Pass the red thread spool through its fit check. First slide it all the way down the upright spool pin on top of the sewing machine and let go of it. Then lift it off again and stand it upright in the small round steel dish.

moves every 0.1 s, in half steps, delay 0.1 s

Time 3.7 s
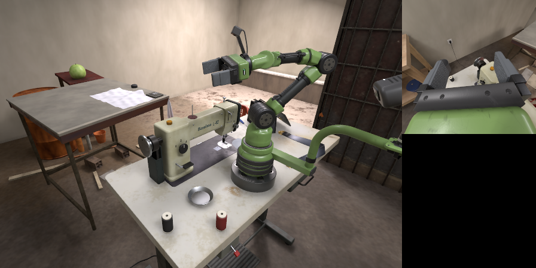C528 R505540418404518478476489597094

hold
R491502491500496500500
R480504476499490498500
R465514452501480493500
R453526429504472485466
R451544415510468478500
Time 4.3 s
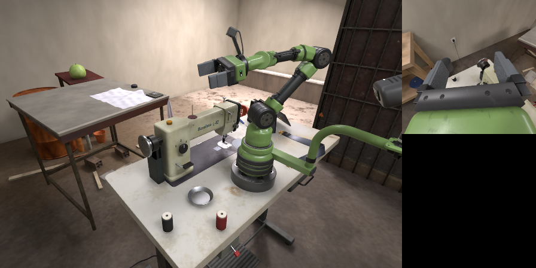C528 R500542411407522470467490594093

R457560410514468472500
R473576416516470468500
R487586422520472467500
R500586436521476469500
R507580448520478471500
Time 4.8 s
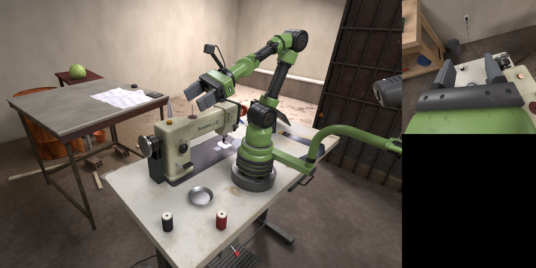C528 R494558394423546456445489583060

R512572457517480475500
R517570460518482477500
R519566465517482479500
R515546476511488486500
R508522490506494493500
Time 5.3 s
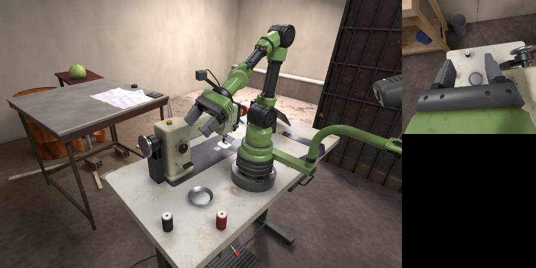C528 R497572386438564454433489573060

R503506497
hold
hold
R503508497502498495500
R505514491504494489500
R508522488506490484500
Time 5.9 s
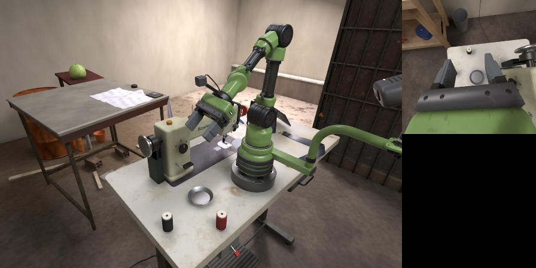C528 R497574385440566454432489573060

R509526485505486482500
R510532482503484483500
R511538480502482484500
R512542477501480487500
R513546476502482490500
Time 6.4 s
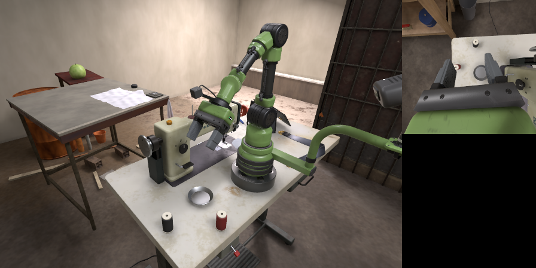C528 R499580381454574451424496565060

R515550476505482491500
R519560474509482491500
R523570474513480490500
R530582473518478487500
R535594475522478486500
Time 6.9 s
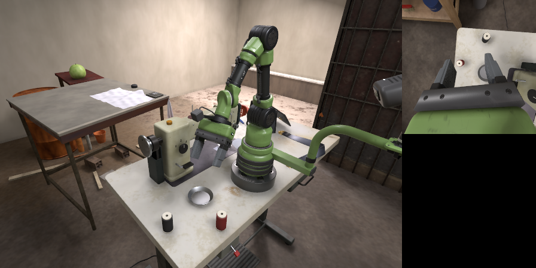C528 R503593376467580450416499554060

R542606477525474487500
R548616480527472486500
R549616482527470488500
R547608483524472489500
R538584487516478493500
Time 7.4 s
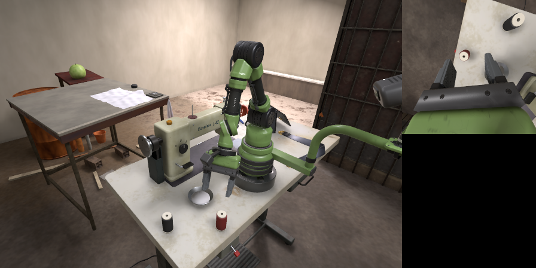C528 R513616371485591462407499536060

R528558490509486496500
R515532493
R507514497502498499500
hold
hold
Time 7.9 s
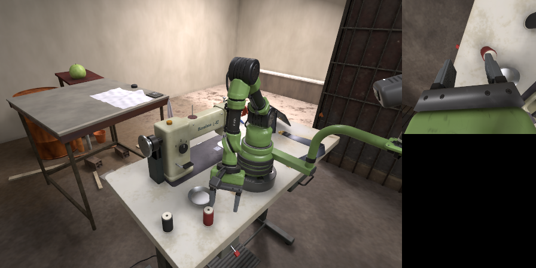C528 R517626369490594467404500528060

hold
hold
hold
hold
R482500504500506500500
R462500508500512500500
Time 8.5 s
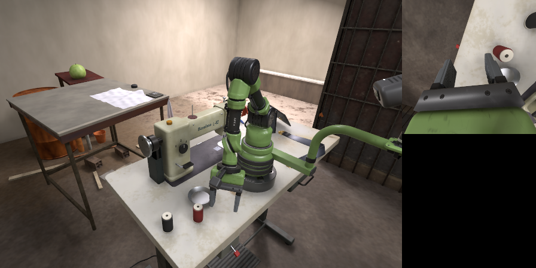C528 R517626369490594467404500528060

R442500513499518498500
R436502514500522500500
R438506513498522501500
R448514510498518501500
R462526508498514501500
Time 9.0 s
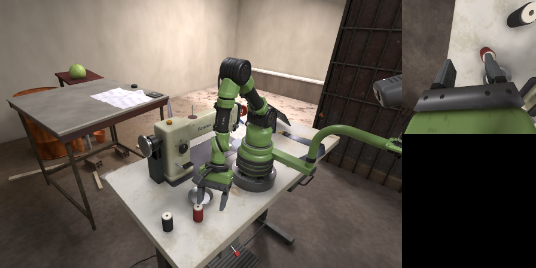C528 R506627372486594468409501541060

R474538505500512500500
R486550502501508502500
R494558501
R500556500
R500544500
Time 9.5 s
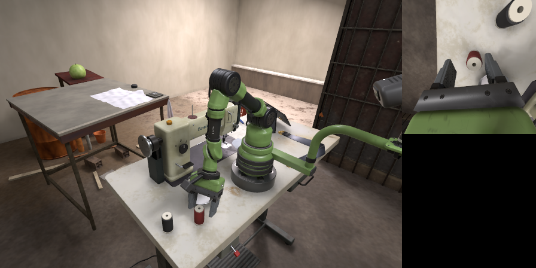C528 R501637372484593469412500547060

R500526500
R500512500
hold
R501500502500500500460
R500500500500500500460
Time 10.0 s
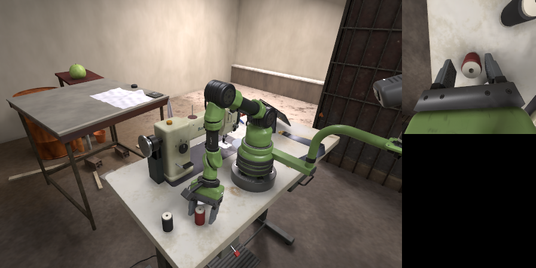C528 R501641372483593468412500547060

R500500500500500500460
R500500500500500500467
hold
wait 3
R500480500
R501460502499502498500
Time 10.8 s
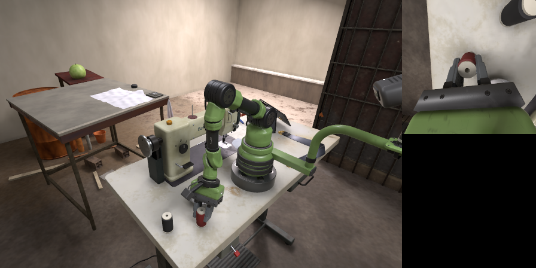C528 R501641372483593468412500547026

R498432514498506496500
R495414528499512494500
R494410540499516494500
R494418545499520494500
R495428546498524496500
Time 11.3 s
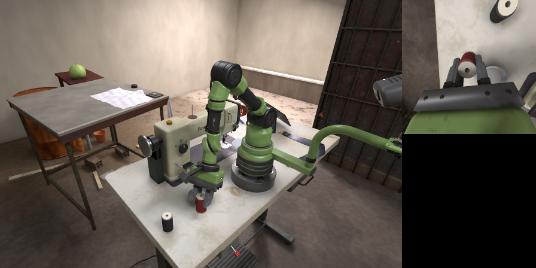C528 R501626377484594469415503553026

R493434547497526497500
R492438545494526501500
R491440544494526501500
R491442544493524503500
R492442545494524505500
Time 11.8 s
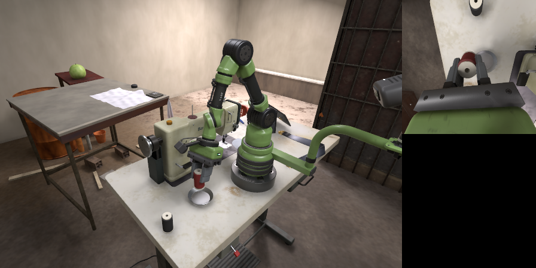C528 R499613386480593468425506566026

R493440547494524505500
R493440547494526505500
R491440548493526503500
R490440551493528503500
R491438552494528501500
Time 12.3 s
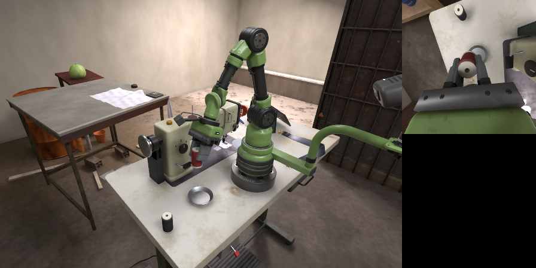C528 R497598397470590468440508579026

R491436557497530499500
R491432563502534495500
R493430571507540492500
R492430576509544491500
R492432580511546491500
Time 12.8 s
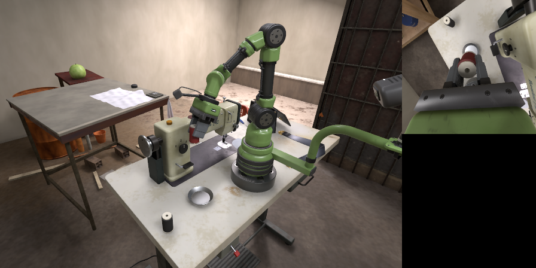C528 R495583410465590476462510592026

R492436580512546492500
R492440580512546492500
R492444580511546495500
R493448582507548497500
R493456587506548499500
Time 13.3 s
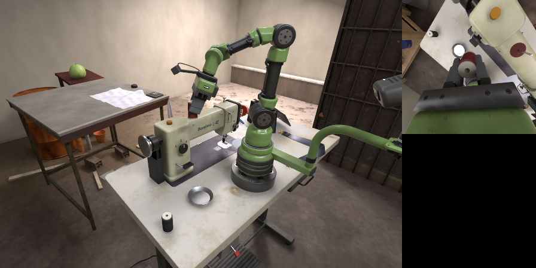C528 R494571426464593493492504600026

R495468592505546498500
R496484598504546498500
R498500602504544498500
R496516589502536499500
R498528569502524499500
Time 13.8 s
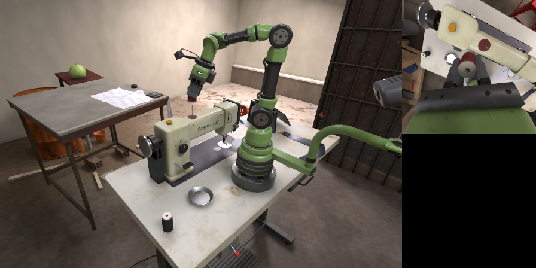C528 R493565448466593510530501595026

R498528540
R499524518
R498516505
R498510501
R499506498
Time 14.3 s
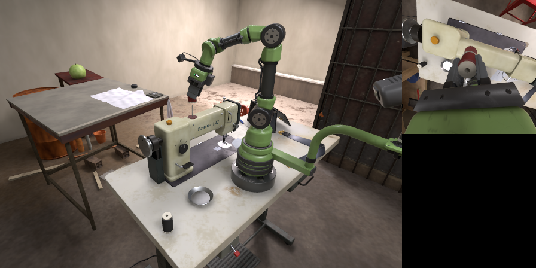C528 R493570456467593513537500593026

hold
R500502500
hold
hold
hold
R500506500500502500500
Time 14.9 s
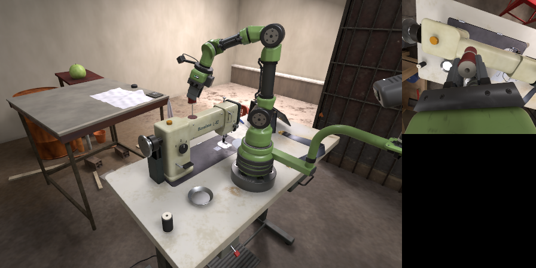C528 R493571456467593513537500593026

R500512500
R500518500
R500520500
R500526500
R500532500
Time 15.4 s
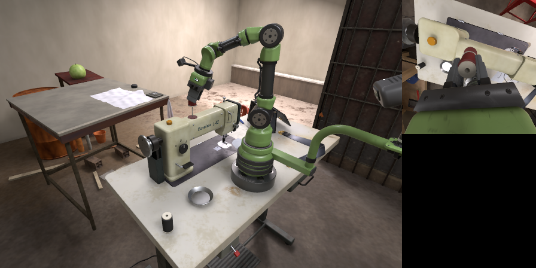C528 R493574456467593513538500593026

R500540500
R500544500
R500544500
R500540500
R500528500
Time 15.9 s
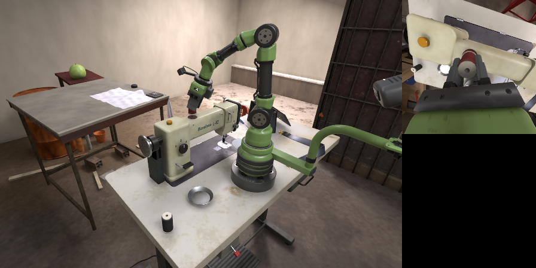C528 R493583456467593513538500593026

R500518500
R500508500
hold
R500502500
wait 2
R500502500500500500540
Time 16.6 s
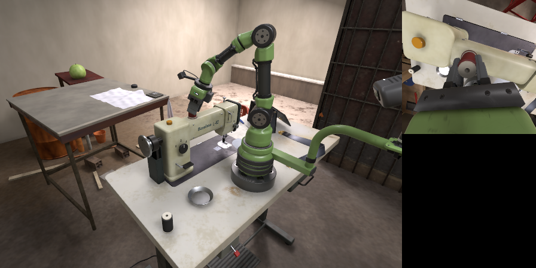C528 R493586456467593514538500593026

R500500500500500500540
R500500500499500498540
R500498500499500498530
hold
hold
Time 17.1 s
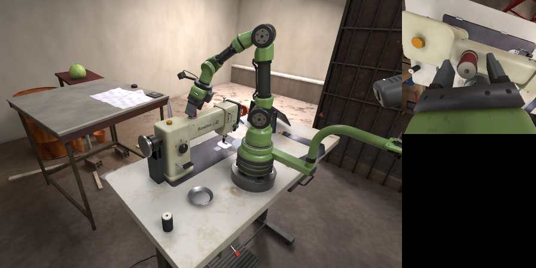C528 R493585456468594513538500593066

hold
hold
hold
R491500504
R483500506500500500460
R483500506500500500460
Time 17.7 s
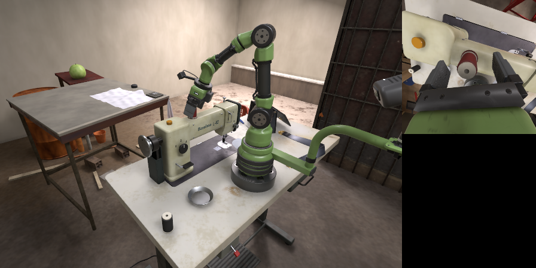C528 R492585456468594513538500593088

R491500504501500502460
R498500501501500502460
R500500500500500500460
R500500500500500500473
hold
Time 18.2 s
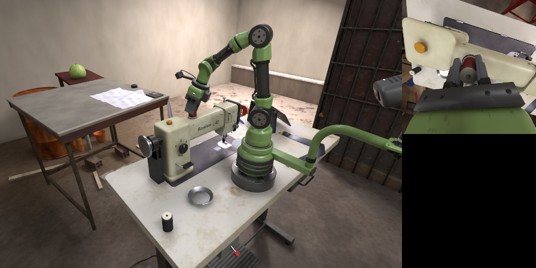C528 R491585456467594514538500593026

hold
hold
R500484500
R500466500
R500446500
R500438500
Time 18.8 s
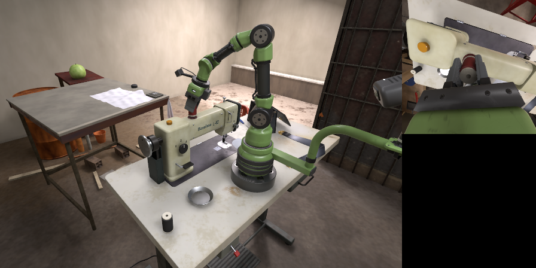C528 R491582457467594514538500593026

R500434500
R500434500
R499432498
R498432490500496500500
R493442466499484498500
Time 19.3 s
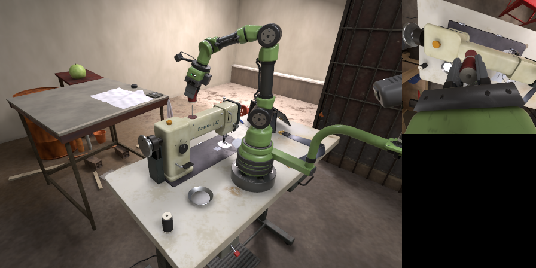C528 R490568456467594514538500593026

R490458439497472499500
R487484422496460500500
R487504418496456500500
R489520422496454500500
R492532424496454502500
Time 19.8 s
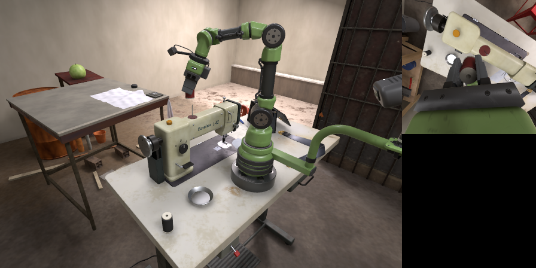C528 R488562443466594504515501599026

R497544431496454502500
R502554436495454502500
R503564439495454502500
R507570442494454505500
R508574446493454508500
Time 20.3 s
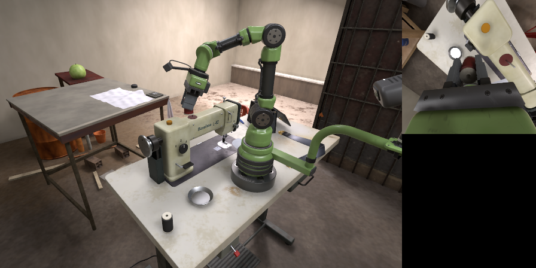C528 R488574427466593488477504597026

R511578447493454510500
R513580450495456509500
R514582452497458508500
R515580456501462506500
R515576460502464505500
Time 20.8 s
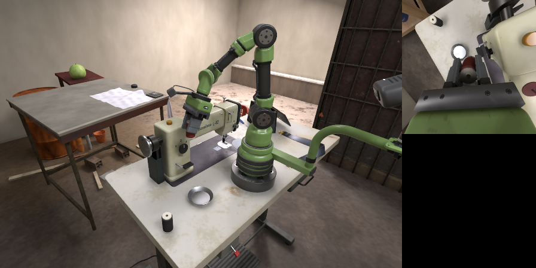C528 R490590417466590474449505586026

R516572467505466502500
R515568471508468499500
R515566471507470497500
R514564472506470495500
R514562474506470493500
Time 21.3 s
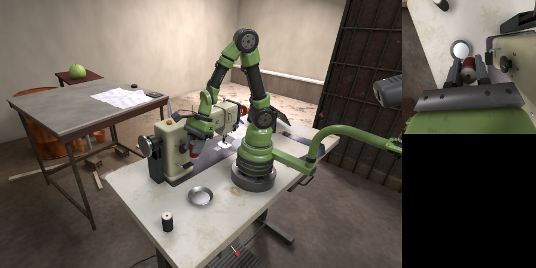C528 R494607409474592471428502569026

R514560474506470493500
R513558475505470496500
R513558475501470497500
R513560475499470498500
R513562475500472500500
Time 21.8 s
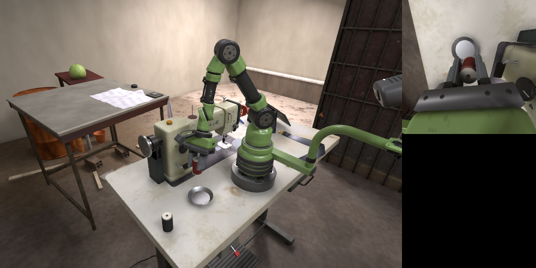C528 R497619404484594469416503554026

R512566473501474502500
R511566475500476504500
R511560480501482506500
R509548485500488504500
R505530491
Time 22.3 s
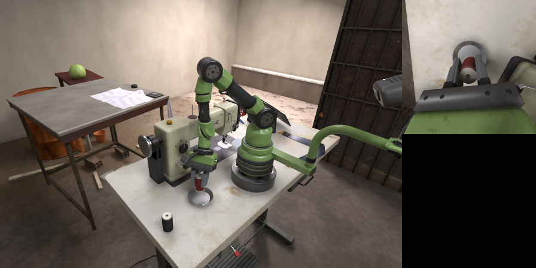C528 R499633398487593466407501538026

hold
hold
hold
R499510498501500502500
R501520497
R501526497
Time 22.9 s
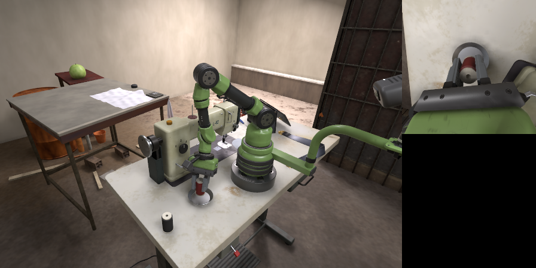C528 R499635398488593466407501537026

R501524497
R499518498
R500512500
R500508500
hold
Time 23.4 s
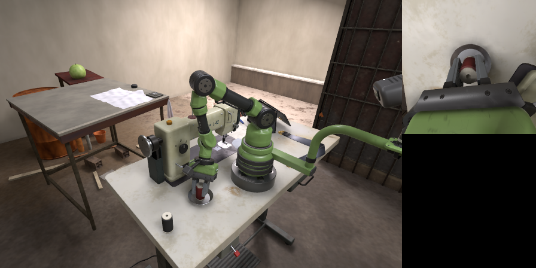C528 R499640397487593466407500537026

hold
hold
R500500500500498500530
hold
R500498500
hold
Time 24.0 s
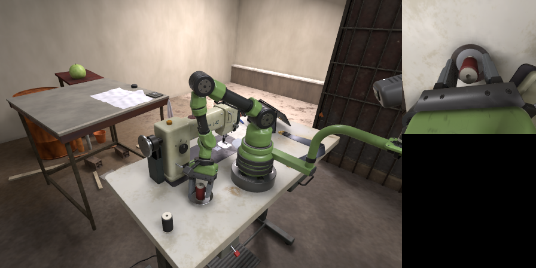C528 R500640397487593466407500536056

hold
R500498500
R500490500
R500480500
R500462500
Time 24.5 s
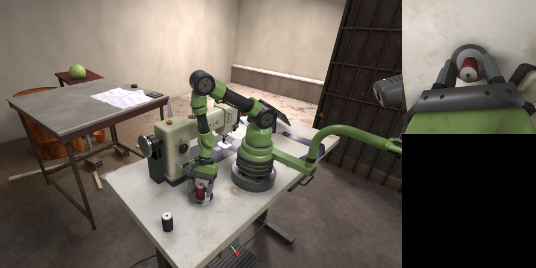C528 R500639397487593466407500536056

R500446500
R500432500
R500428500
R500438500
R500452500
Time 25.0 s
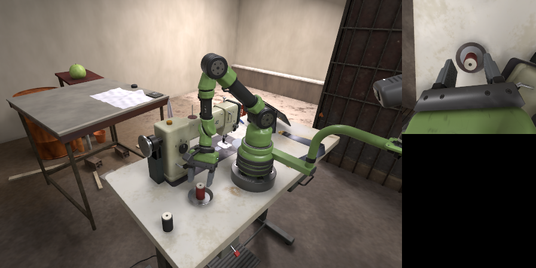C528 R500625397487593466407500536056

R500472500
hold
hold
hold
hold
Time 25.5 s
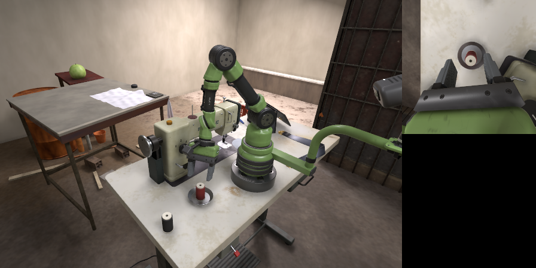C528 R500622397487593466407500536056

hold
hold
hold
hold
hold
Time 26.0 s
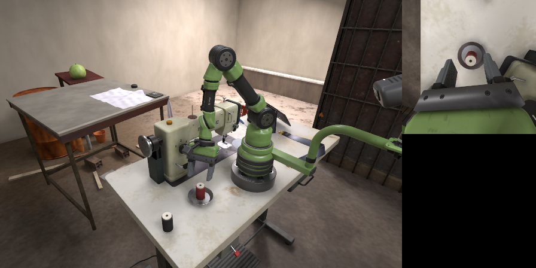C528 R500622397487593466407500536056

hold
hold
hold
hold
hold
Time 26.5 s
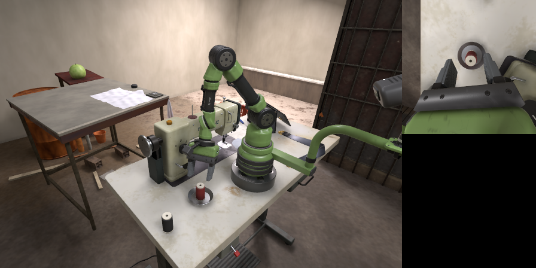C528 R500622397487593466407500536056

done
